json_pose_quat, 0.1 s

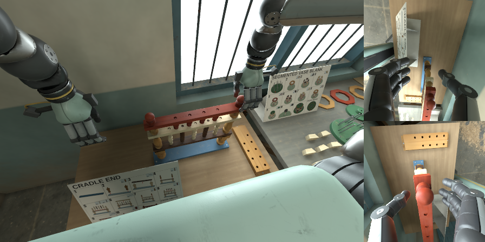R 449 -346 1131, -11 0 -99, -99 1 11, 61, tips 0 -40 145, 23 46 146, 0 39 147, -23 46 146. L 411 186 1178, 0 0 -100, 100 1 0, 60, tips 0 39 145, 23 -39 147, 0 -38 147, -23 -38 146. Base. Head -14 55. Camera 124 -18 1547, 55 -14 -82, -24 -97 0
{"right": {"position": [0.449, -0.346, 1.131], "rotation": [0.041, 0.704, -0.708, -0.038], "gripper": 0.061, "thumb": [0.000, -0.040, 0.145], "index": [0.023, 0.046, 0.146], "middle": [0.000, 0.039, 0.147], "ring": [-0.023, 0.046, 0.146]}, "left": {"position": [0.411, 0.186, 1.178], "rotation": [0.002, -0.705, -0.709, 0.000], "gripper": 0.060, "thumb": [0.000, 0.039, 0.145], "index": [0.023, -0.039, 0.147], "middle": [0.000, -0.038, 0.147], "ring": [-0.023, -0.038, 0.146]}, "base": [0.000, 0.000, 0.000], "head": [-0.245, 0.960]}

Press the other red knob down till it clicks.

{"right": {"position": [0.449, -0.347, 1.128], "rotation": [0.036, 0.704, -0.709, -0.030], "thumb": [0.000, -0.040, 0.146], "index": [0.023, 0.043, 0.146], "middle": [0.000, 0.038, 0.146], "ring": [-0.023, 0.043, 0.146]}, "left": {"rotation": [0.003, -0.705, -0.709, 0.000]}}
